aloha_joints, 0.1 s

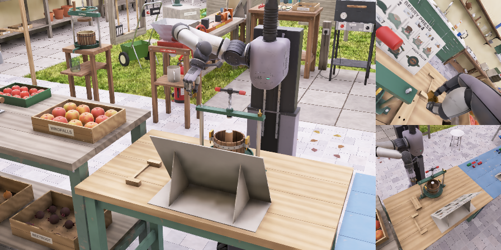R joints 151 68 40 129 76 71 -108, 450 -212 296, 0 0 -100, 97 -23 0, 5, tips 13 27 104, 14 51 106, 5 38 53, -9 36 47. Torso joints 778. Base. Camera 2060 546 938, -82 -40 -40, -43 90 -2
[2.638, 1.179, 0.704, 2.257, 1.322, 1.239, -1.880, 0.06, 0.013, 0.027, 0.104, 0.014, 0.051, 0.106, 0.005, 0.038, 0.053, -0.009, 0.036, 0.047, 0.778, 0.000, 0.000, 0.000]

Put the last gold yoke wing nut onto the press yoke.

[2.570, 1.113, 0.736, 2.260, 1.345, 1.081, -1.986, 0.00, 0.014, 0.039, 0.101, 0.015, 0.039, 0.102, 0.005, 0.038, 0.053, -0.009, 0.036, 0.047, 0.778, 0.000, 0.000, 0.000]
